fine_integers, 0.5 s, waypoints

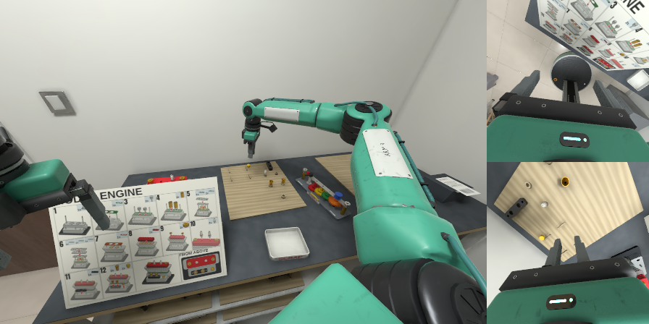R 671 -433 171, 0 1 -100, -65 76 1, 27. L 411 122 318, 0 0 -100, 0 -100 0, 110. Base. Head -32 33. Camera 130 -48 558, 71 -44 -55, -53 -85 0
67114,-43280,17139,-10821,29397,170,2664,41064,12246,31776,-31406,-3,10,11000,0,0,0,-5596,5765

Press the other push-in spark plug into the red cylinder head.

65853,-52172,10699,-9282,29865,174,2664,41087,12238,31734,-31405,-4,20,11000,-1,5,-1,-5598,5767
